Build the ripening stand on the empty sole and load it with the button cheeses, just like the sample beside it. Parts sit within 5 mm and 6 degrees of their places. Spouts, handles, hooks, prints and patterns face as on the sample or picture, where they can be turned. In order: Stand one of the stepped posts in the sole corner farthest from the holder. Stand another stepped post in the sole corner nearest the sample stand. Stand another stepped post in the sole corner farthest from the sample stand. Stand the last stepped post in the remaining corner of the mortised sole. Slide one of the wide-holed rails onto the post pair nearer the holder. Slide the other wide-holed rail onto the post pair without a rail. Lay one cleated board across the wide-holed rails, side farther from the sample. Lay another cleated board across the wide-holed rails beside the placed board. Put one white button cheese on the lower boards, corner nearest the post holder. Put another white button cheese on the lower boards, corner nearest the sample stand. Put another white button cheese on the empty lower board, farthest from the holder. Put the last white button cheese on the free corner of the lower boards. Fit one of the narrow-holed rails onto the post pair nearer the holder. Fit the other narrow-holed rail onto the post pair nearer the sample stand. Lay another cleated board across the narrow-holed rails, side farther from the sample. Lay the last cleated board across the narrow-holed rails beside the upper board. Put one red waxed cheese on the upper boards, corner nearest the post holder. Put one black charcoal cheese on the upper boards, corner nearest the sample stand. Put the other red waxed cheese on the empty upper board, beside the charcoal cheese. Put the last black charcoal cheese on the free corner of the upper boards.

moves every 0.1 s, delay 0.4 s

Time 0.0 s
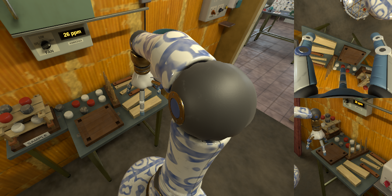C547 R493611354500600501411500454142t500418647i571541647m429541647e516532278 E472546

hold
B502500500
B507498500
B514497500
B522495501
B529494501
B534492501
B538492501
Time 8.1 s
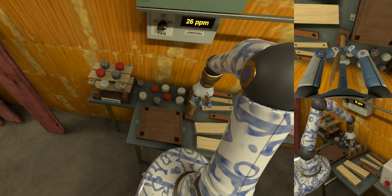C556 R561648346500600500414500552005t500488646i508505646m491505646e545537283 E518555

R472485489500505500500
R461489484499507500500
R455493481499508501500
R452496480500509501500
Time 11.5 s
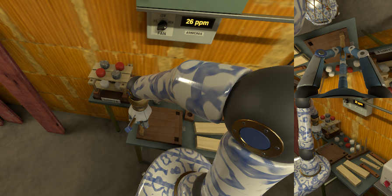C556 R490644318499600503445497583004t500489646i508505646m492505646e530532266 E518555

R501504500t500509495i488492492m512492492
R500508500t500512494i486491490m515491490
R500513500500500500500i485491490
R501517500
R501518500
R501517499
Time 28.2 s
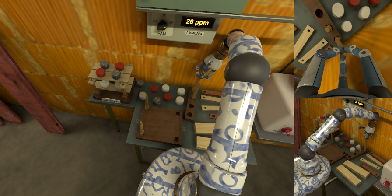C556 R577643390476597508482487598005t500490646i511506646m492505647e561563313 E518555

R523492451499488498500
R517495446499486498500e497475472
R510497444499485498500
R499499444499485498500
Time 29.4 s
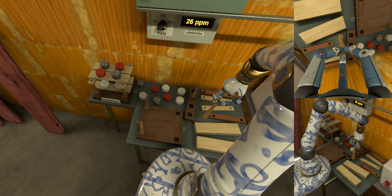C556 R582634337480598498439489578005t500490646i510506646m492504646e555536278 E518555

R449505473500490499500
R450506476500491500500
R454507479500493500500
R466508485499495500500
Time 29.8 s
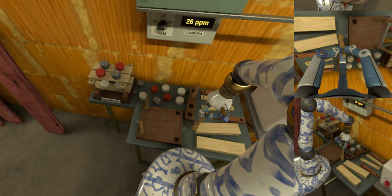C556 R560636320484599495425491565004t500490646i510506646m492504646e547530262 E518555

R480508492499497500500
R491506497
R496503499500499501500
hold
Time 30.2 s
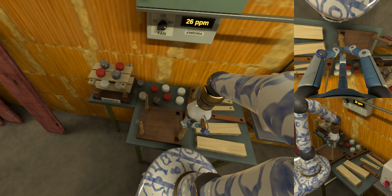C556 R541639310486599494417492556004t500490646i510506646m492504646e542529250 E518555

hold
hold
hold
hold
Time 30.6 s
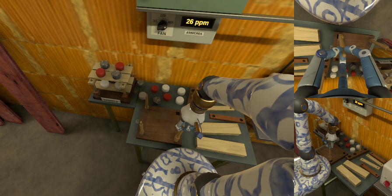C556 R537641309486599493416492554004t500490646i510506646m492504646e541529250 E518555

R500502500502497498500
R500504500504494496500
R500504500
R500504500501499499500
R500504500
R500504500
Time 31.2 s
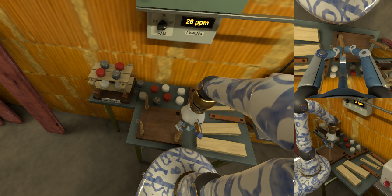C556 R537641309486599493416492553004t500490646i510506646m492504646e541529250 E518555

R500505500
R500505500
R500504500t500509495i492494495m510495494
hold
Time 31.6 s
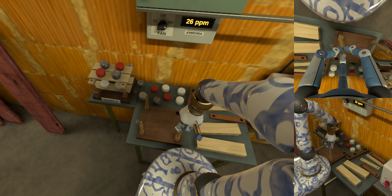C556 R537644309490599496413493549004t500490646i510506646m492504646e541529250 E518555

hold
hold
R500507499t500511494i486491492m512492493
R500512499i485490491m512492492
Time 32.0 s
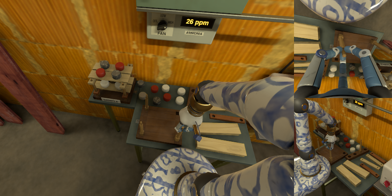C556 R537645309490599496413493549004t500490646i511506646m493504646e541529251 E518555

R500515500500500500500t500512493
R500516499
R500514499
R500511499
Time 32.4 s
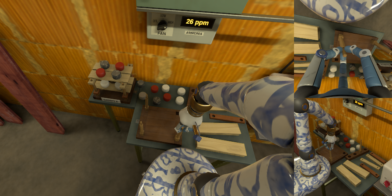C556 R537646309490599496413493549004t500491645i512506646m494504645e541529252 E518555

Rt500510495i483491490m513491492
R499510499
R499506499
R499502498
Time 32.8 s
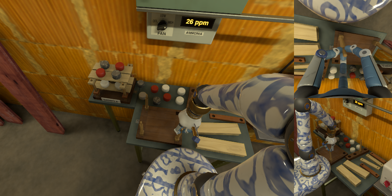C556 R537650310490599497413493549003t500492645i512506646m495504644e541529256 E518555

R499501499
hold
hold
R500501499
hold
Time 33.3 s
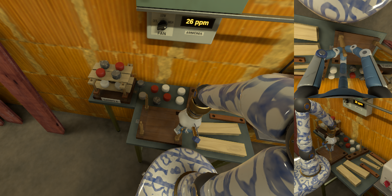C556 R537649309490599496413493549003t500491645i512507646m495504645e541529255 E518555

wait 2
R500502500t500505497i491495495m506496496
Rt500499500i499500500m501500500
R500501500i501500500m499500500
R499500500t500499500i501501500m498501500
R499499500t500498500i501501499m497501500
R500496500t500497500i502501499m497502500
R500488500t500490501i507504500m489506501
R501479501t500489501i507505500m488506501
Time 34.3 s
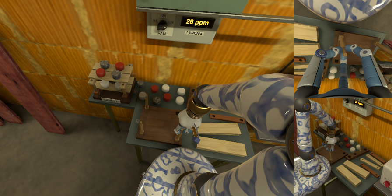C556 R537649309490599496413493549005t500490645i514507647m495504645e541529255 E518555

R504471507500501500500i504503501m490505502
R508467515501503499500i500501500
R514471528502505498500m497501501
R520477539502507498500
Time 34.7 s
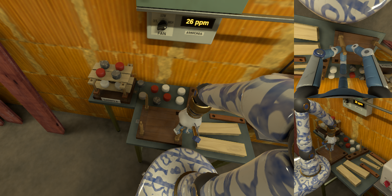C556 R537647309490599496413493549014t500485646i517509646m491506645e541529253 E518555

R523485546502509498500
R524492548503510498500
R524497548503510497500
R524500548503509497500
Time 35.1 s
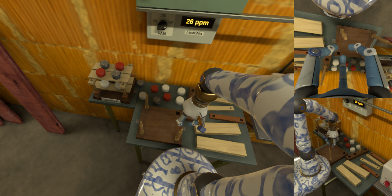C556 R539635314491600498414493551030t500477646i521512647m481511647e541529248 E518555

R525503549503510497500
R525505549504510497500
R524508548504509496500
R524509548503509496500
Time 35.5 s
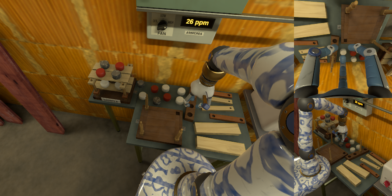C556 R551629335494600502423494563030t500477646i520512647m480511647e544530263 E518555

R523511546503509497500
R521513541503509497500
R515513530503506497500
R508511519502503498500
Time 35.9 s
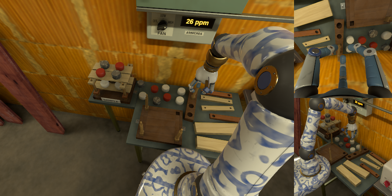C556 R561631356499600506432495573030t500477646i520512647m480511647e547535280 E518555

R504507509
R502503503501501500500
hold
R500500500
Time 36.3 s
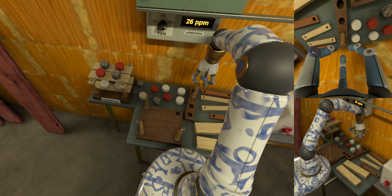C556 R570636373504600508441496581030t500477646i520512647m480511647e550544294 E518555

hold
hold
hold
R499511500t500504500i496497500m505497500
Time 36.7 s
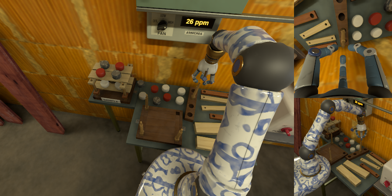C556 R572638375505599509443495582030t500477646i520512647m480511647e551545297 E518555

R499522500
R500524500t500504500i496497500m505497500
R500520499t500504500i495498500m505497500
R500511500t500504500i495498500m505497500
Rt500504500i495498500m505497500
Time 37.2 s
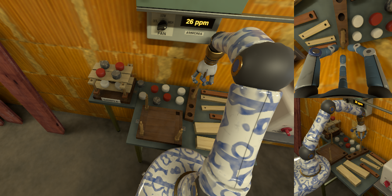C556 R571640375505599509442495582028t500478646i519511647m481511647e551546297 E518555

R500500500t500504501i495497500m505497500
Rt500504501i495497500m505497500
Rt500505500i495497500m506497500
R500499500t500502499i498498499m503498498
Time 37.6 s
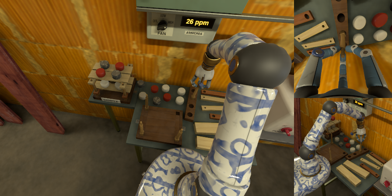C556 R571648375505599509442495582014t500484646i513508647m488507647e552548300 E518555

R500492500t500505497i494496496m507496495
R500484500t500509495i490494493m511494492
R500477499t500510495i489493493m512493493
R498475497m511493493
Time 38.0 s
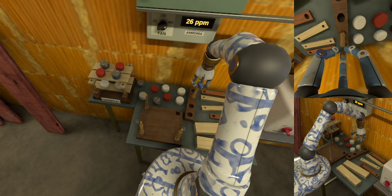C556 R571648375505599509442495582006t500487648i510506648m492505648e552548300 E518555

R490478490500501500500
R481483481499502500500
R472489472499503500500
R467495467498504501500
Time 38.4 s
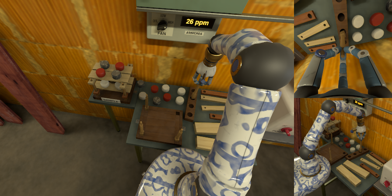C556 R571641375505599509442495582004t500488647i509505647m493504647e551546298 E518555

R465500464498505501500
R465504464498505501500
R468508467498504501500
R472510472498504501500
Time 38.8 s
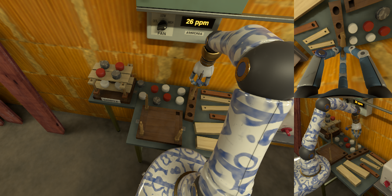C556 R562635366505599509445495584004t500488647i509505647m493504647e547540289 E518555

R481511482
R491510491
R497507496
hold
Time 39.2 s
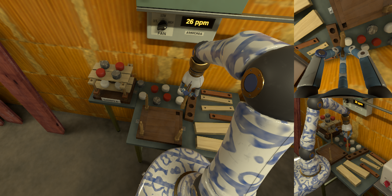C556 R548637352504600507451496587004t500488647i509505647m493504647e542535278 E518555

R500501500m509493494
hold
R500500500
hold
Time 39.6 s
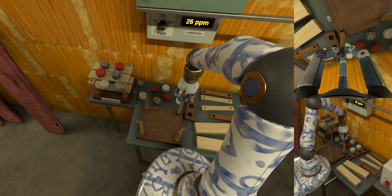C556 R543641348504600506452497588004t500488647i509505647m493504647e541534276 E518555

Rt500506497i493495496m506495496
hold
hold
R501502501498501501500
R501504502497501502500
